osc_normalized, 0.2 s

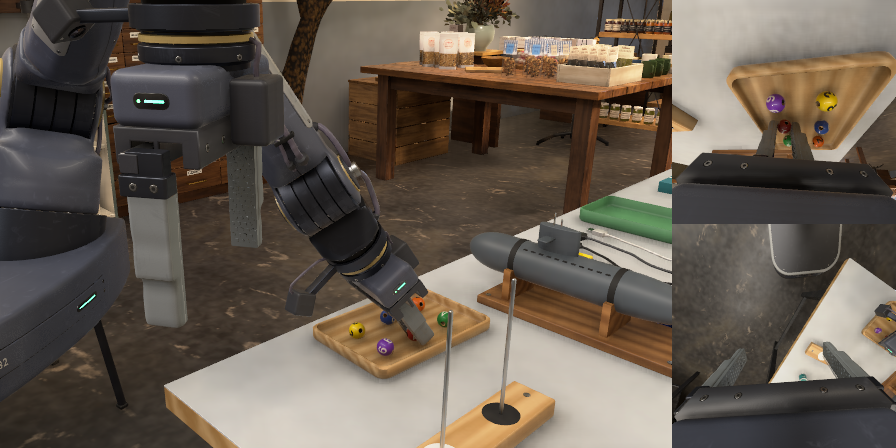R 444 -180 240, 0 0 -100, 0 100 0, 110. L 536 172 22, 43 37 -82, -65 76 0, 19. Camera 605 -528 396, -22 92 -33, 97 23 0

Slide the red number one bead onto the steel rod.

[0.000, 0.000, 0.000, 0.000, 0.000, 0.000, -1.00, 0.000, -0.005, 0.055, 0.000, 0.000, 0.000, 0.72]
